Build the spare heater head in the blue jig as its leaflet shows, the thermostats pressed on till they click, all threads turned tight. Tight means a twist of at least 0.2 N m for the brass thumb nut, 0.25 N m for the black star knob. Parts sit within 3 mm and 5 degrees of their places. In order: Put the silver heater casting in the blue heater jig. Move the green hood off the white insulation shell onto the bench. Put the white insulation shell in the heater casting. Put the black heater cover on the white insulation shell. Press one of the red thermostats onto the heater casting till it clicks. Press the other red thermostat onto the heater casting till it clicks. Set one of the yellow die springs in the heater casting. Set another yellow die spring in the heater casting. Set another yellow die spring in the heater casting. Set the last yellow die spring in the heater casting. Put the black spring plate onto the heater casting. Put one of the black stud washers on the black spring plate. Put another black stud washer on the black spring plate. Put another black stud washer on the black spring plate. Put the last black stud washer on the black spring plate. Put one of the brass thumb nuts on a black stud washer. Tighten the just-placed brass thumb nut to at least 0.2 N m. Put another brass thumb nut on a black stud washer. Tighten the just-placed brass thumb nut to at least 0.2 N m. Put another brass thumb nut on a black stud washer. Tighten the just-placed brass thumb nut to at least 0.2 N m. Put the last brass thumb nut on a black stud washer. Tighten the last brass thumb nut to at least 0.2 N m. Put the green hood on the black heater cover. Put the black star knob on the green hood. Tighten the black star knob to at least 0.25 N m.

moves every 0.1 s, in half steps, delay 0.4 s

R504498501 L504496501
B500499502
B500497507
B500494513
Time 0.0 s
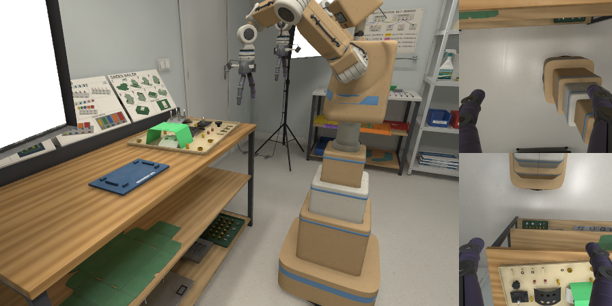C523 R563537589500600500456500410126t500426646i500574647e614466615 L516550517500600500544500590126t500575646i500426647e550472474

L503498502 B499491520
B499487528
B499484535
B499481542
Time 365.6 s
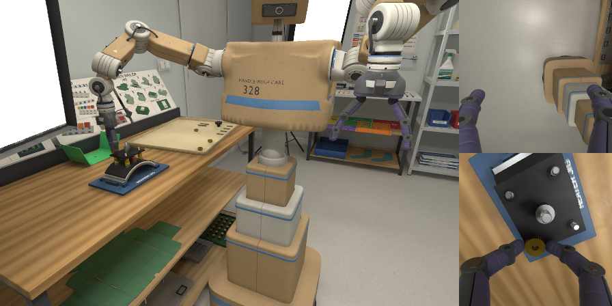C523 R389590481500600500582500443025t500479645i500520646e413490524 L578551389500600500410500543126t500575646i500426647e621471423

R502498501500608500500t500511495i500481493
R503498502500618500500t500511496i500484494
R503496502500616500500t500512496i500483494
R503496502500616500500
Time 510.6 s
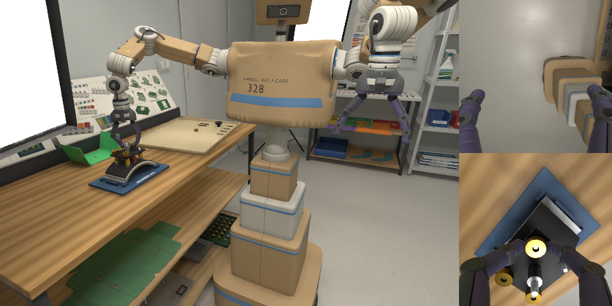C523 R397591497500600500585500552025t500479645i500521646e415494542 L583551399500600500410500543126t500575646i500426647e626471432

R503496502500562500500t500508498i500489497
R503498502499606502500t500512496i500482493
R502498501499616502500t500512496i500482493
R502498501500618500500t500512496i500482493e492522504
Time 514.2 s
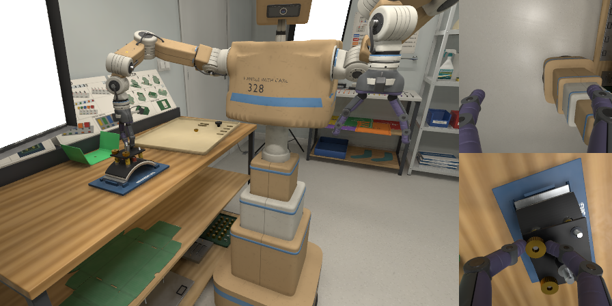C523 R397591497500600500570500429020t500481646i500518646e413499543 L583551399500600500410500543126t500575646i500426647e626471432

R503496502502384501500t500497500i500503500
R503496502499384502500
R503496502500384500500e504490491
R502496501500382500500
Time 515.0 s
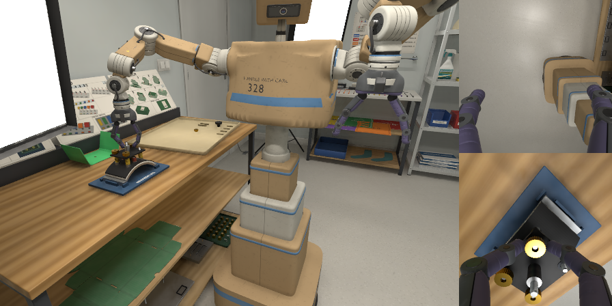C523 R397591497500600500590500544027t500478646i500522647e415494542 L583551399500600500410500543126t500575646i500426647e626471432

R503498502500562500500t500504500i500496500
R502498501500606500500t500503499i500495498
R502496501500616500500t500507497i500488496
R502498501500616500500t500512495i500481492e492522504
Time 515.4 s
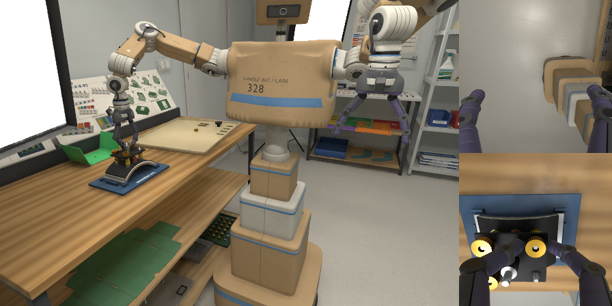C523 R397591497500600500542500591023t500480646i500520646e416491541 L583551399500600500410500543126t500575646i500426647e626471432

R502498501500618500500
R502496501500616500500
R502496501500616500500i500482493
R502496501500618500500
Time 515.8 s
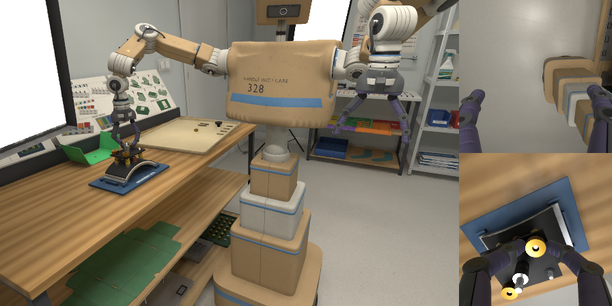C523 R397591497500600500590500544021t500481645i500519646e415494542 L583551399500600500410500543126t500575646i500426647e626471432

R502496501500602500500t500508497i500486495
R503496502500524500500t500503499i500495499
R503496502500438500500t500499500i500501500
R502496501500392500500t500498500i500502500e503492492
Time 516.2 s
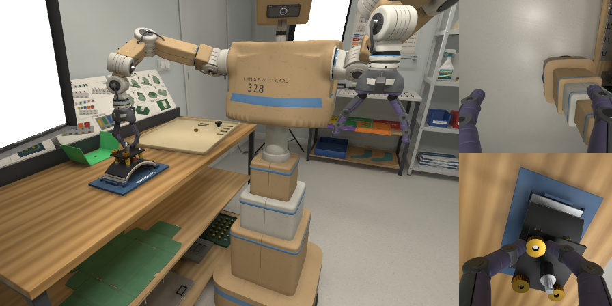C523 R397591497500600500588500453020t500482645i500518646e414497543 L583551399500600500410500543126t500575646i500426647e626471432

R502496501500384500500
R503498502500384500500
R503496502499386502500
R502496501499386502500
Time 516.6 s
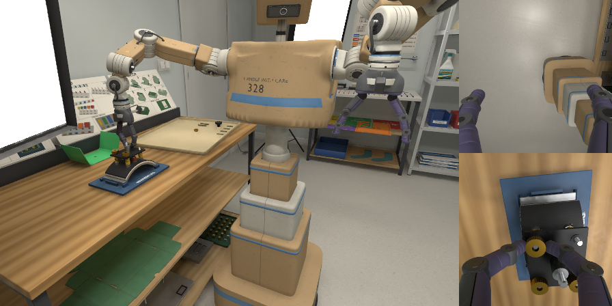C523 R397591497500600500593500463023t500480645i500520646e414496543 L583551399500600500410500543126t500575646i500426647e626471432

R502496501500386500500
R503496502500384500500e505488486
R502496501499398502500t500503501i500497500
R502496501499474502500t500502500i500494499
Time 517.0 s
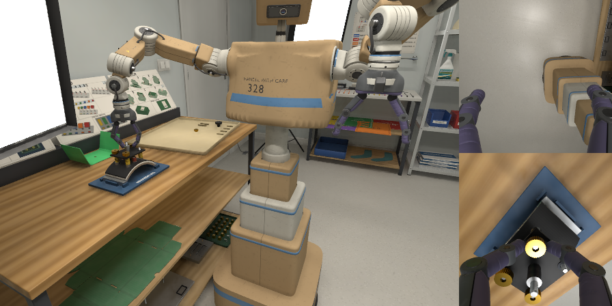C523 R397591497500600499585500552025t500479645i500521646e415493542 L583551399500600500410500543126t500575646i500426647e626471432

R503496502500560500500t500507498i500487496
R503498502500606500500t500511496i500481493
R503498500500616500500i500483493
R503496500500618500500t500512496i500482494
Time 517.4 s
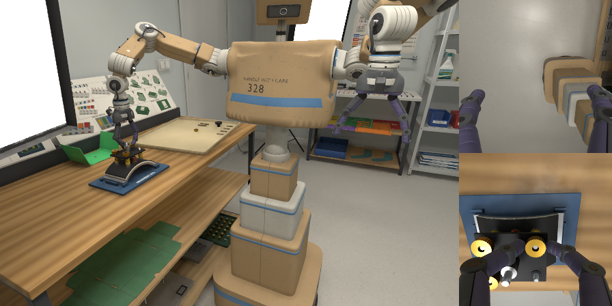C523 R397591497500600499542501591023t500480646i500520646e416491541 L583551399500600500410500543126t500575646i500426647e626471432

R502496501500616500500
R502496501500618500500
R502496501500616500500i500482493e494518501
R502496501500616500500
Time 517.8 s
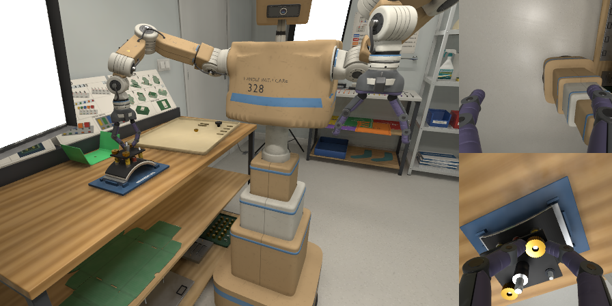C523 R397591497500600500590500544020t500481645i500518646e415494542 L583551399500600500410500543126t500575646i500426647e626471432

R502498501500608500500
R502496501500572500500
hold
hold
